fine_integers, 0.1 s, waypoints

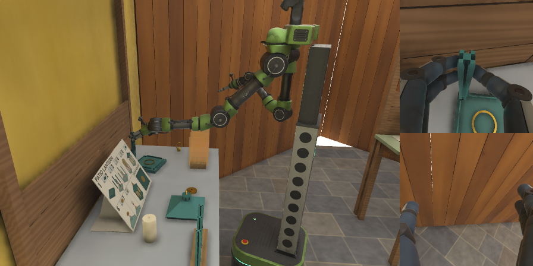R 519 -380 398, 69 -62 -37, -52 -79 33, 126, tips 0 -75 146, 12 74 147, -12 74 147. L 821 408 215, 83 12 -54, 13 -99 -2, 11, tips 0 13 144, 12 -15 146, -12 -15 146. Base. Camera -174 1663 875, 38 -85 -37, -91 -42 2
51930,-38020,39772,21739,-3972,12737,12610,0,-7487,14558,1151,7368,14672,-1152,7367,14672,82106,40824,21494,-26851,-1608,-14573,1094,0,1328,14407,1151,-1481,14610,-1152,-1470,14604,0,0,0

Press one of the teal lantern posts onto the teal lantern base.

51906,-37999,39865,21798,-3787,12649,12610,0,-7483,14560,1151,7361,14675,-1151,7361,14675,82106,40824,19894,-26817,-1787,-14548,18,0,-1735,12647,1152,1408,13110,-1152,1421,13103,-12,36,1
